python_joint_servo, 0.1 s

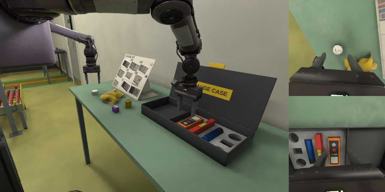R joints 91 45 -117 69 -65 9 121, 557 -357 914, 0 0 -100, 8 100 0, 64. L joints 86 60 -107 88 -70 -2 -7, 483 360 917, 0 1 -100, 81 -59 -1, 71. Torso joints 820. Base. Camera -37 -673 1229, 67 66 -36, 70 -71 1
right.servo_j([1.580, 0.782, -2.040, 1.202, -1.132, 0.161, 2.110])
right.gripper.move(0.064)
left.servo_j([1.503, 1.041, -1.869, 1.544, -1.215, -0.030, -0.130])
left.gripper.move(0.071)
torso.move(0.820)
base.move(0.000, 0.000, 0.000)

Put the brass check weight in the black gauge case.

right.servo_j([1.599, 0.730, -2.022, 1.322, -1.150, 0.116, 2.227])
left.servo_j([1.506, 1.044, -1.867, 1.549, -1.219, -0.030, -0.129])
torso.move(0.818)
